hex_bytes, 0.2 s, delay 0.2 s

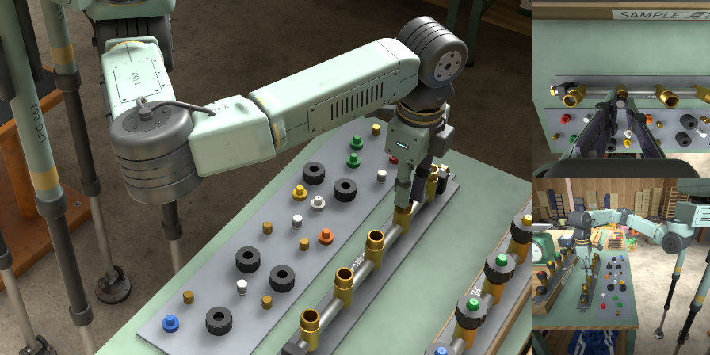R 202 817 826, 0 100 0, -58 0 -81, 12. Camera 916, 0 69 72, 100 0 0

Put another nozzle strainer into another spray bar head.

800800800800800800CD8
